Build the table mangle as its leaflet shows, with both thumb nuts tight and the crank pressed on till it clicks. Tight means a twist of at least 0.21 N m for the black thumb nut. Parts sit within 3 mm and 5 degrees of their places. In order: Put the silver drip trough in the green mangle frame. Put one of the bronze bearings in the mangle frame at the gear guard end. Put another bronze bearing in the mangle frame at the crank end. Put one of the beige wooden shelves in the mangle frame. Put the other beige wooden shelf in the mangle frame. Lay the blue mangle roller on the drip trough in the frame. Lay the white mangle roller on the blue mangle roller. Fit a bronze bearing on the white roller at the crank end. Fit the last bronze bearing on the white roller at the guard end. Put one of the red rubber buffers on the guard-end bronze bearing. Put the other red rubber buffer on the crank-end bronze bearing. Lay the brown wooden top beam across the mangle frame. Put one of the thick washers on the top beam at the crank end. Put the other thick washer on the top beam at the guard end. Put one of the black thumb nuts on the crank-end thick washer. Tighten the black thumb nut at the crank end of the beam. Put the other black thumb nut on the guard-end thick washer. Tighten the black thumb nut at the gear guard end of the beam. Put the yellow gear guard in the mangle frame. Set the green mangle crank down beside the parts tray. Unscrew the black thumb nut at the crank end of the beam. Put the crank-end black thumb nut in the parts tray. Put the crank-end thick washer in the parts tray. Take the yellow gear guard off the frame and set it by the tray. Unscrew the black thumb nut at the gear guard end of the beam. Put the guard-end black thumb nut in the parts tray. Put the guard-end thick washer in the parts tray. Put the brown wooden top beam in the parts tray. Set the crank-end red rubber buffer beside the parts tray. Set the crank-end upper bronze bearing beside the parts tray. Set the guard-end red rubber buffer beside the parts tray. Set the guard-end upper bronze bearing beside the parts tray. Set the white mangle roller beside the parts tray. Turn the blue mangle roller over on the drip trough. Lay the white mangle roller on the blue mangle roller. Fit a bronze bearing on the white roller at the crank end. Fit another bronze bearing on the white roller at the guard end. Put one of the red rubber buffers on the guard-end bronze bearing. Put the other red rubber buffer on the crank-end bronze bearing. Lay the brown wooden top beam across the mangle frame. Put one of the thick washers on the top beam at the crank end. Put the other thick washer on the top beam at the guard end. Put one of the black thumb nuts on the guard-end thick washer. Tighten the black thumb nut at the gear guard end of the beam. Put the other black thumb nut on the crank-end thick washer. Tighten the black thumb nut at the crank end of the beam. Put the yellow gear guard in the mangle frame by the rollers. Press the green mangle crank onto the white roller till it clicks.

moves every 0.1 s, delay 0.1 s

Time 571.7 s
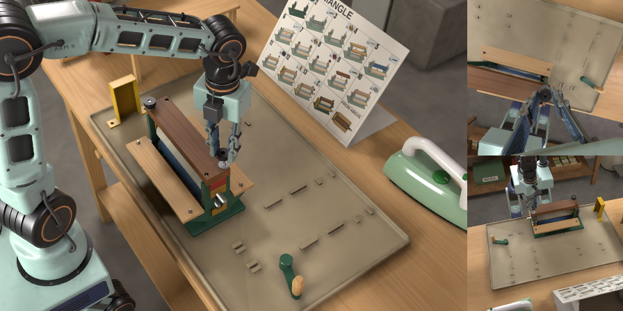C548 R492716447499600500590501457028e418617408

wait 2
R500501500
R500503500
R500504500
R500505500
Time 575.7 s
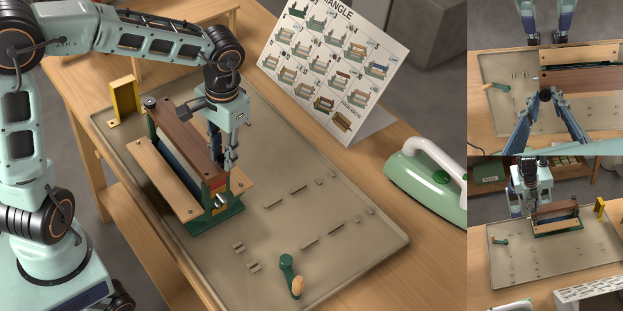C548 R491720446499600499429500570028e418617412

hold
hold
R501501501500494500515
R501501502500485500507
R501501501500469500500
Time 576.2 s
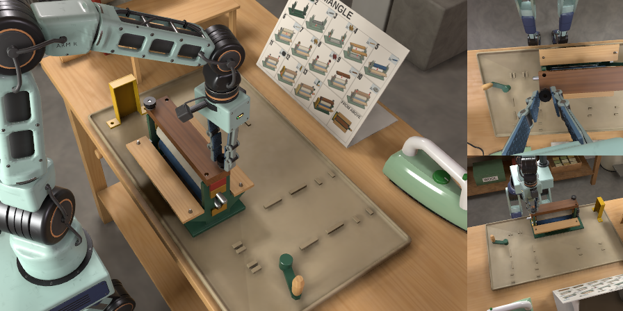C548 R492721447499600499422500563036e418617412

R501500500500454500500
R500500500500447500500
R500500500500446500500
R500500500500446500500
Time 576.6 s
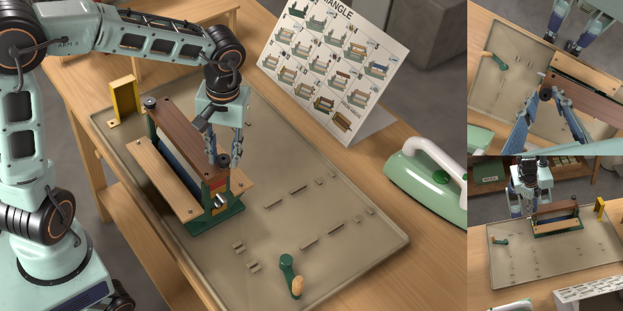C548 R492721447499600499400499494035e419617412

R500500500500447500500
R500500500500446500500
R500500500500446500500
R500500500500447500500
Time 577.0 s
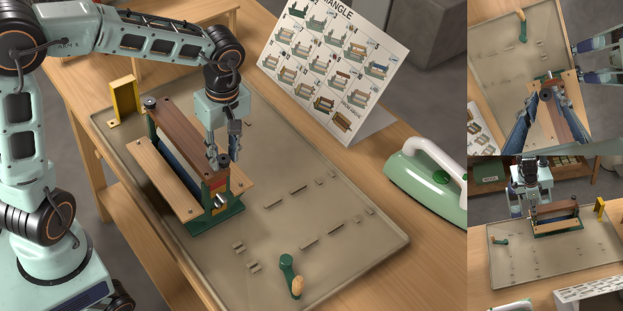C548 R492721447500600499435499424035e419617411

R500500500500446500500
R500500500500446500500
R500500500499446500500
R500500500499446500500
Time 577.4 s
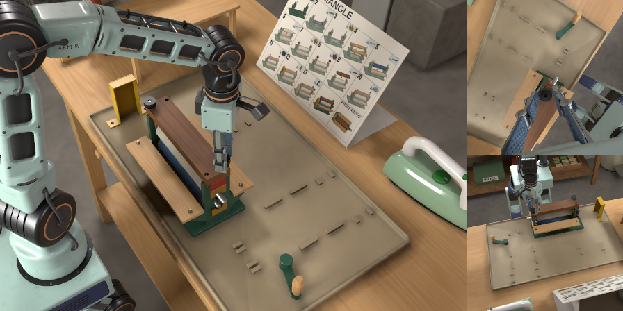C548 R492721447500600500500500400035e419617410

R500500500500446500500
R500500500500447501500
R500500500499446500500
R501500500500445500500
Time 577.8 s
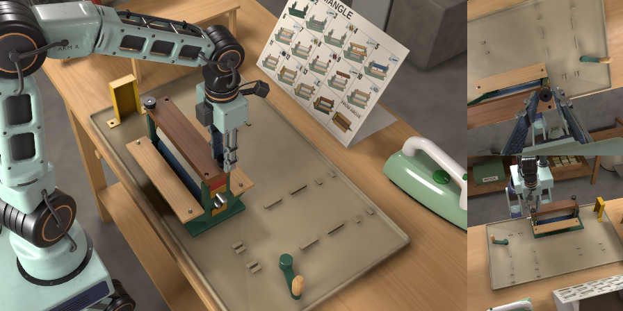C548 R492721447500600499573500431035e419617410

R500500500500447500500
R500500500500446500500
R500500500499446500500
R500500500499447500500
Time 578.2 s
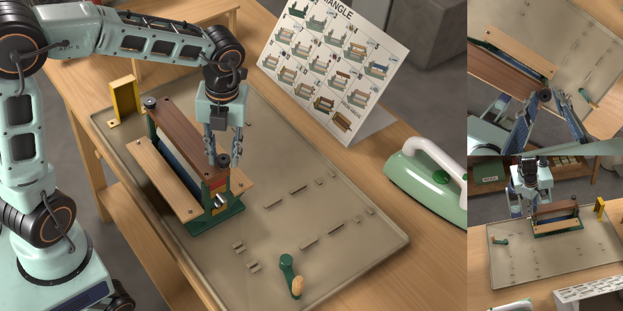C548 R492721447500600499600500505035e420617410

R500500500500446500500
R500500500500446500500
R500500500500446500500
R500500500500446500500
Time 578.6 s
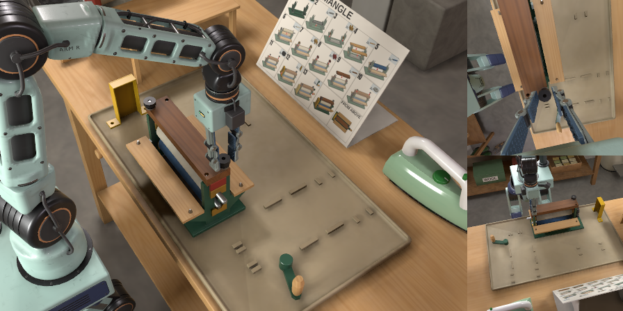C548 R492721447500600499566501575035e420617409

R500500500500446500500
R500500500499447500500
R500500500499451500487
R500500500500469500500
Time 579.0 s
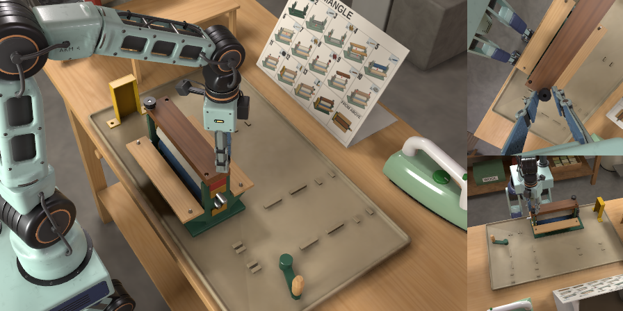C548 R492721447500600499492501600035e420617409

R500500500500492500500
R500500501500521500500
R500500500500543500500
R500500500501553500494
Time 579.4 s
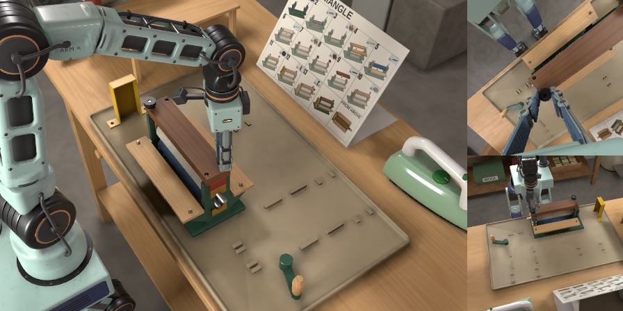C548 R492721446500600499505501600027e420617409

R500500501501556500500
R500500501500555500500
R500500501500555500500
R500500501501555499500
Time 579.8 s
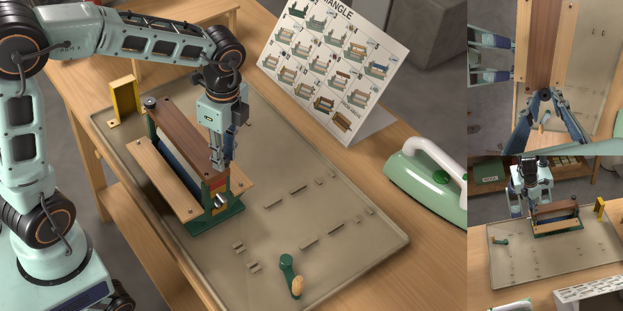C548 R492721446499600499570501571027e420617409

R500500501501555499500
R500500501501555500500
R500500502501555500500e498500504
R500500502500555500500
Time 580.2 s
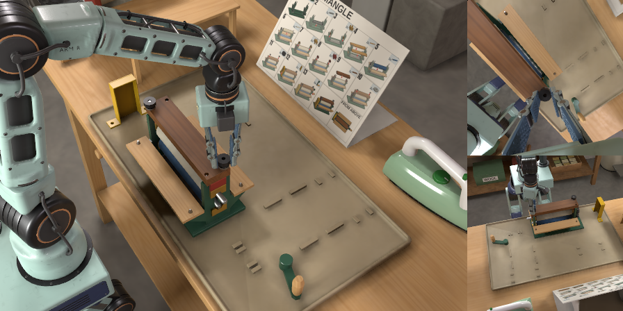C548 R492721446499600499600501497027e419617410

R501500502500555499500
R501500501501555499500
R501500501501555499500
R501500501501555499500
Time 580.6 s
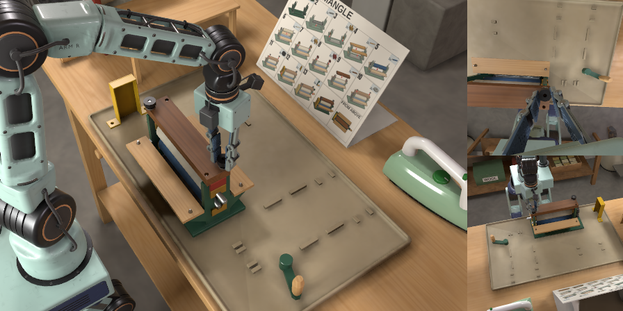C548 R491721446499600499566500425027e419617411

R501500501500555499500
R501500501500555499500
R501500501500554499500
R501500501500554499500
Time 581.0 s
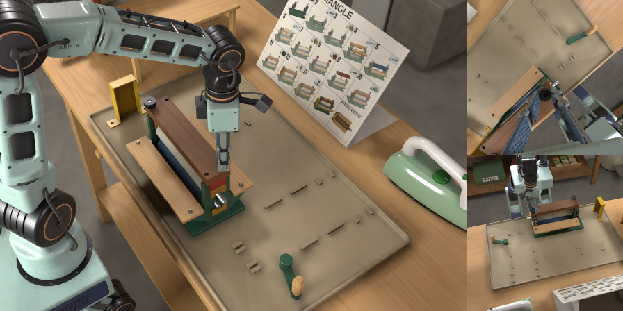C548 R491721446499600499489499401027e419617411

R501500500500555499500
R501500500500555499500
R501500500500556499500
R501500500500555499500
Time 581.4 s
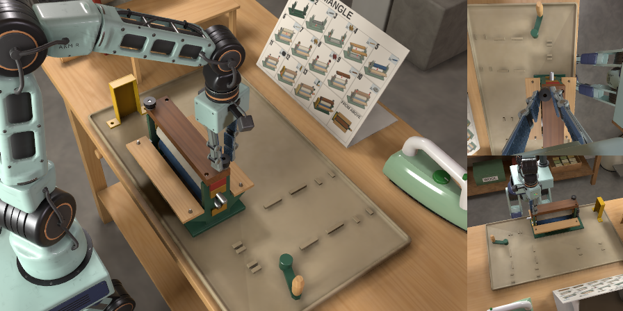C548 R491721447499600499420499440027e419617411

R501500500500555499500
R501500500500555499500
R501500500501556499500
R500500500500554499500e497500503
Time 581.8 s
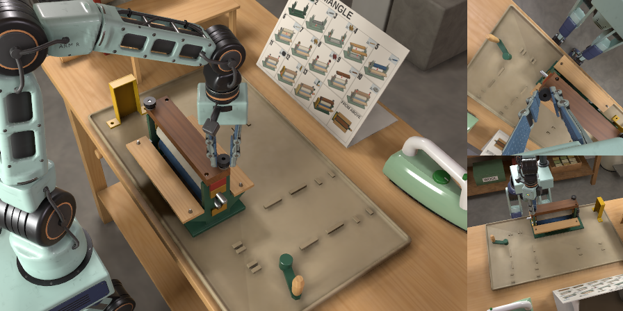C548 R492721447499600499402499518027e419617412

R500500500500551499500
R500500500500532500500
R500500500500511500500
hold
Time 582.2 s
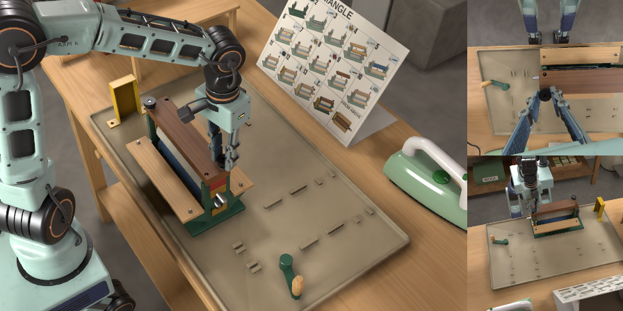C548 R492721447499600499429500570027e418617413

hold
R500500500500494500515
R500500500500486500508
R500500500500470500500
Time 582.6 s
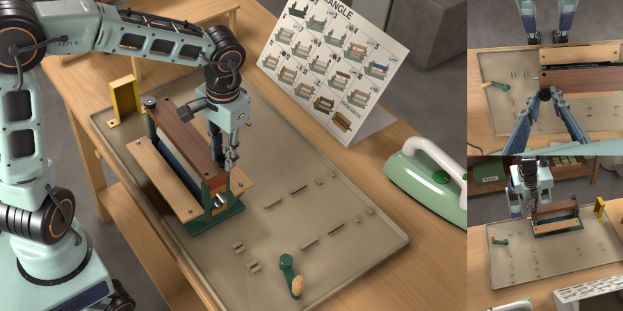C548 R492721447499600499424500565032e419617413

R500500500500455500500
R500500500500447500500
R500500500500446500500
R500500500500446500500
